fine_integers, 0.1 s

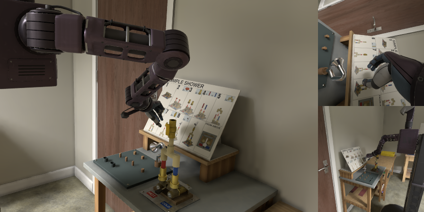R 519 -53 208, 57 -23 -79, 61 76 22, 32, tips 13 17 104, 20 61 105, 5 61 105, -8 34 56, -18 32 50. Base. Camera -124 -842 513, 61 76 -23, 79 -62 6
51930,-5272,20765,9086,23143,-74,3172,1279,1697,10439,1998,6118,10523,513,6142,10507,-817,3357,5597,-1805,3242,5013,0,0,0

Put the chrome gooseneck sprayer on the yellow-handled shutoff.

52466,-3773,18916,12491,21608,-1387,3190,1290,1632,10435,1985,6073,10523,551,6092,10508,-822,3359,5611,-1787,3243,5016,1,1,1
